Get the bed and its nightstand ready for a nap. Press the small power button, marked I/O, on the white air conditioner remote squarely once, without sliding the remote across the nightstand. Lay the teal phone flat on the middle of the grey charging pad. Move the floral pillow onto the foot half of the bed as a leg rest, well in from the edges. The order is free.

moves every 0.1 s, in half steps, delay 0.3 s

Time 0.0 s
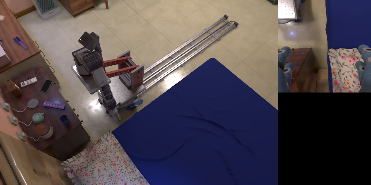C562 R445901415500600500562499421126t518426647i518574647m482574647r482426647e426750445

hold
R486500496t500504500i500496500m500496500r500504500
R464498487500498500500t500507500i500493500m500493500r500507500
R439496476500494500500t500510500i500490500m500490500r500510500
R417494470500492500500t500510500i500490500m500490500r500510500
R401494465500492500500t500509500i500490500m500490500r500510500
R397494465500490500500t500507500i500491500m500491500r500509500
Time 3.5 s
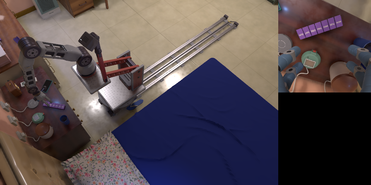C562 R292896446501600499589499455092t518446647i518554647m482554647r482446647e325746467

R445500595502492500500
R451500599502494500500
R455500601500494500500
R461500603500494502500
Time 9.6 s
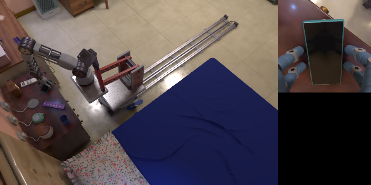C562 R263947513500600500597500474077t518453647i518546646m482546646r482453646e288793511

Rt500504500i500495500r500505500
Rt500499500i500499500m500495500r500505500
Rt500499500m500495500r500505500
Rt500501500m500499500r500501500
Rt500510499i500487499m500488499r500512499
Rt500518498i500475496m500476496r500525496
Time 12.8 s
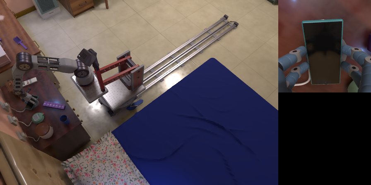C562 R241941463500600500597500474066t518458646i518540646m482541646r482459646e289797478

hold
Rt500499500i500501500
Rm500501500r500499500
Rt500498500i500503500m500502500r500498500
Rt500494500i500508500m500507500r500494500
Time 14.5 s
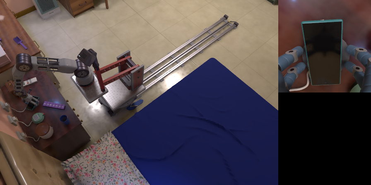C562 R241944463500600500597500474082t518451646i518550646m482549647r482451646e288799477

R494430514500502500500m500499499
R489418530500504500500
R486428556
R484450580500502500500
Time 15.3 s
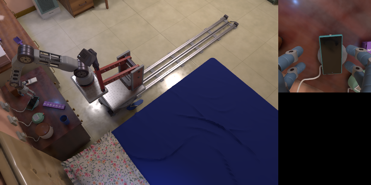C562 R237924480499600499596500472082t518451646i518549646m482549646r482451646e295786490

R455506593508510518500
R448506587509514524500
R444506581511516526500
R446506575511514524500
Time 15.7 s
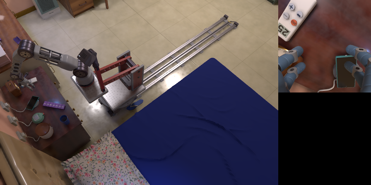C562 R231924498494600502594506468082t518451646i518549646m482549646r482451646e293786498

R458506559509510520500
R471502541506508514500
R483500520
R494500508502502502500
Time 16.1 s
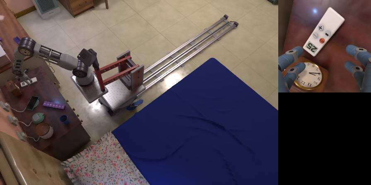C562 R219925515478597510588525460082t518451646i518549646m482549646r482451646e291789506

hold
hold
Rm500499501r500500501
Rt500513504i500496503m500496503r500504503
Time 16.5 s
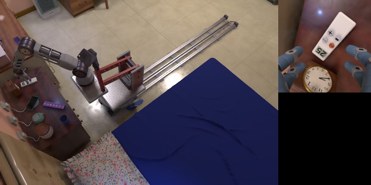C562 R216925519474596513586529458082t518451646i518549646m482549646r482451646e290790508

Rt500537506i500481508m500482508r500518508
Rt500560500i500466508m500468508r500532508
Rt500571484i500468506m500468506r500532506
Rt500556478m500475502r500524502
Rm500488500
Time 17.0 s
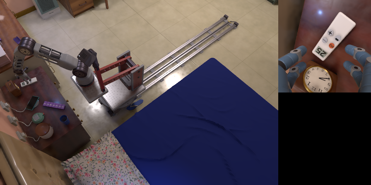C562 R216925519474596513586529458052t518474652i518542652m482542652r482458652e290790508

Rt500514491i500487499m500495500r500505500
Rt498507495i500484497m500493497r500507497
Rt492498498i500472484m500490485r500509486
Rt486487501i500477466m500492467r500507467
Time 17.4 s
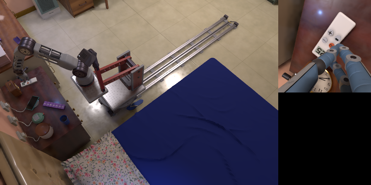C562 R216925519474596513586529458000t518522644i518531657m482515656r482485656e290790508

Rt485481501i500482456m500503459r500497459
Rt491484501i500487462m500505466r500495466
Rt495490500i500499479m500505481r500497483
Rt497495500i500506496m500504496r500496497
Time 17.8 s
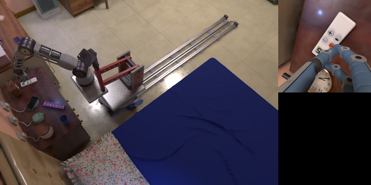C562 R216925519474596513586529458000t511517645i518523649m482506643r482494644e290790508

Ri500504497m500502498r500498497
R500504500t500500499m500501498
R500524502t500501500i500500497r500500497
R500546502
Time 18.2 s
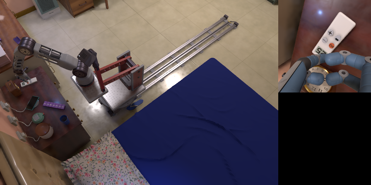C562 R216925519474596513586529458000t501500646i518510611m482510610r482490611e290790508

R502564502t500501500
R502566502t500500501i500499499
R500554502t500500501
R498536500
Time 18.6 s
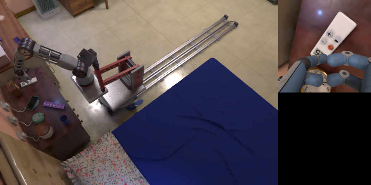C562 R216930519474596513586529458000t500500646i518512609m482511608r482489609e288793508

R498528500
R500524500
R502522500500500500500
R504522498
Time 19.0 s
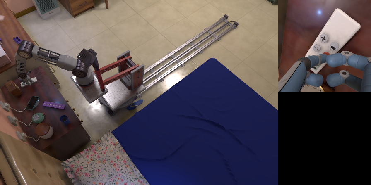C562 R216942519474596513586529458000t500500647i518511608m482511608r482489609e283801508

Rt500497502
hold
hold
R504500498
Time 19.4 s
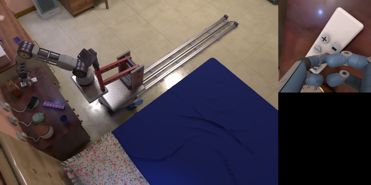C562 R216942520472595513585531458000t500502645i518511608m482511608r482489609e282802508

R504476498t500497503
R500450500498500496500t501498502
R500430502494502492500t501500500
R500412502490506482500t500501499
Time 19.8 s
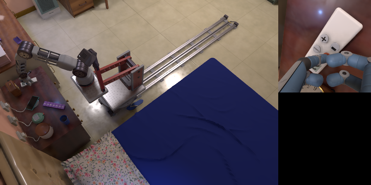C562 R216942519473595513586530458000t500500646i518511608m482511608r482489609e283801508

R498400500485510474500
R500392496483512470500
R506390494483512470500
R512394490489512480500
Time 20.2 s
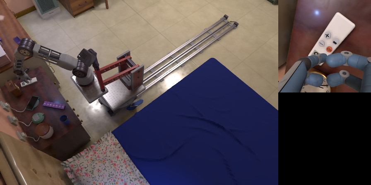C562 R216926520482598510586520454000t501499647i518511608m482511608r482489609e290791510

R516402488494514492500
R516422486498514498500
R512446490500512498500
R506474494
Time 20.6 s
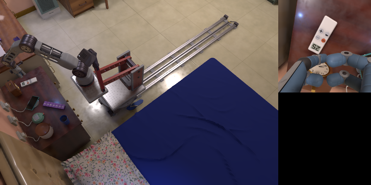C562 R218903518499600500584501445000t500499647i518511608m482511608r482489609e296783510

hold
R500500500
hold
hold
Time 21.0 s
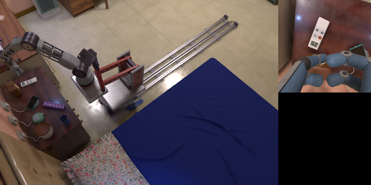C562 R220893516499600500580500440000t500499647i518511608m482511608r482489609e300779510

Ri500500501m500500501
Rt503490504i500503512m500503512r500497511
Rt506467507i500520531m500520531r500480531
Rt511445504i500546537m500546537r500454537
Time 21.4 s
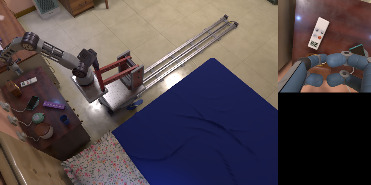C562 R221893516500600500580500440000t500499647i518511608m482511608r482489609e300779509

Rt514445498i500556526m500556526r500444526
Rt511459493i500541509m500541509r500459509
Rt507477493i500523499m500523499r500477499
Rt504489496
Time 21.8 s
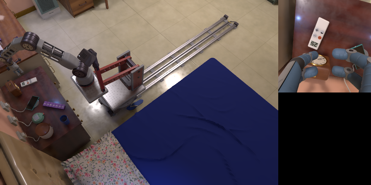C562 R220893516500600500580500440066t508458654i518540644m482540644r482460644e300779509

hold
hold
B499500504
B497500511
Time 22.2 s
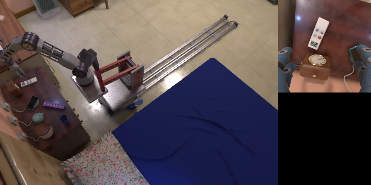C562 R220893516500600500580500440126t518427647i518574647m482573647r482427647e300779509

B495500520
B493500528
B490500536
B488500543
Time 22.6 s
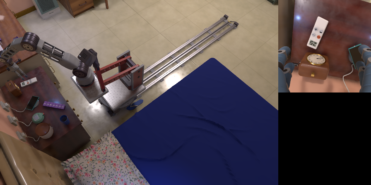C562 R221893514500600500581500441126t519426646i518574647m482574647r482427646e301779508

B486501550
B484502557
B482503563
B480503568
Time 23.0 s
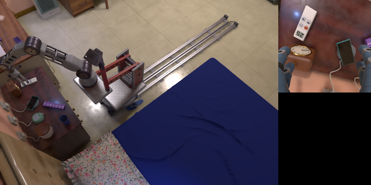C562 R229893495500600500586500450126t519426646i518574647m482574647r482427646e309779497

R500500500 B478505573
B477507577
B476508580
B476510582
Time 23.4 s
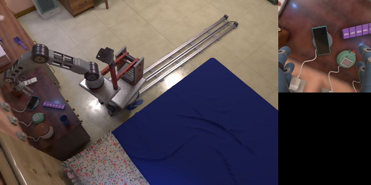C562 R249893462500600500594500466126t519426646i518574647m482574647r482427646e327779479

B476512584
B476514585
B477515585
B478516584
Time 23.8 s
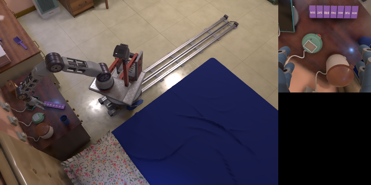C562 R285893426500600500599500489126t519426646i518574647m482574647r482427646e357779461

B480517582
B481518580
B483518577
B486518573
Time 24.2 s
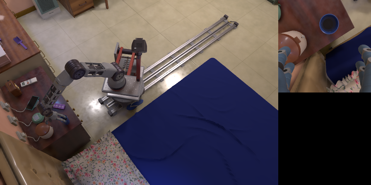C562 R341893393500600500599500517126t519426646i518574647m482574647r482427646e405779446

B488517569
B490516563
B492515557
B493513550
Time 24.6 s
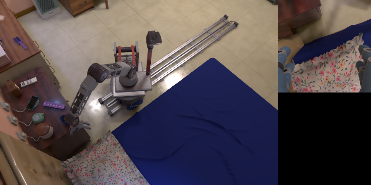C562 R386893378500600500593500536126t519426646i518574647m482574647r482427646e434779442

B494511543
B496509536
B498507529
B499505521
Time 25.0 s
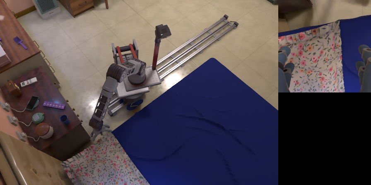C562 R428893372500600500586500552126t519426646i518574647m482574647r482427646e464779443

B499503512
hold
hold
R508502492496500506500t500501500i500499500m500499500r500501500
